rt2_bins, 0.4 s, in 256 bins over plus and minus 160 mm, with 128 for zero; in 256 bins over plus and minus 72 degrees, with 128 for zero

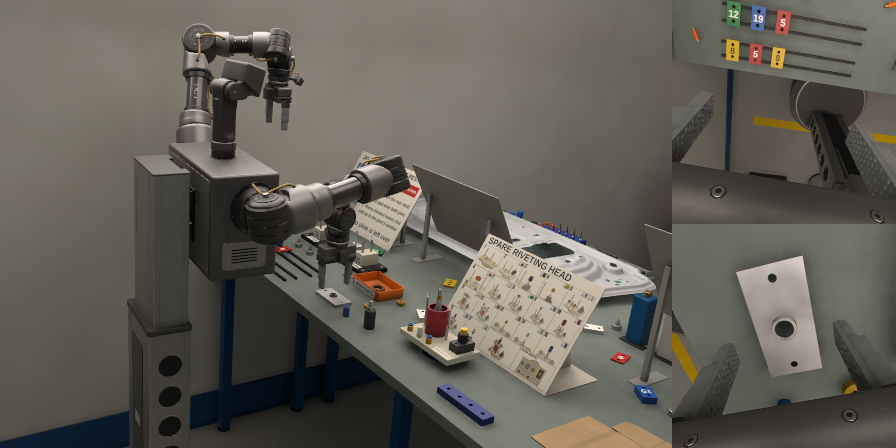R 424 22 58, 0 0 -100, 100 7 0, 78. L 390 419 462, 0 0 -100, 0 -100 0, 110. Base. Camera -649 -1840 961, 47 82 -32, 88 -47 7

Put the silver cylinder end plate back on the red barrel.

0 128 128 127 128 128 128 73 128 128 128 128 128 128 0 128 128 128
